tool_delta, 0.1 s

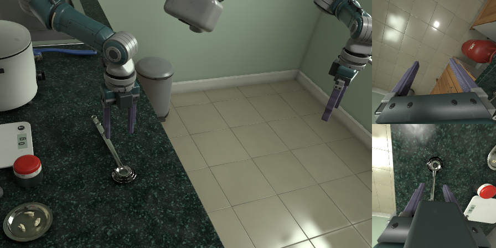R -89 593 670, 0 100 0, -88 0 -47, 48. L 473 531 774, 1 100 -6, -60 -4 -80, 80. Camera 720, 8 63 77, 99 -13 0

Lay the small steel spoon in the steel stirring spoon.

done
